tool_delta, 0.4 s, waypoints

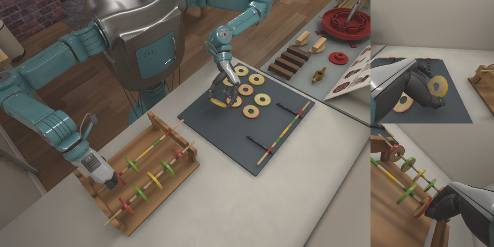R -260 639 236, 0 100 0, 71 0 -71, 0, tips 15 37 125, 16 55 126, 6 44 67. L 83 645 529, -44 69 -57, -83 -8 55, 41, tips 15 -8 124, 15 -84 125, 6 -44 67. Base. Camera 742, -6 83 56, 100 7 0

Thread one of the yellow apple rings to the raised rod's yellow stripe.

R500500499t501506498i501494498m500500500 L567552562489533516486t500496500i500504500m500500500 B500500500
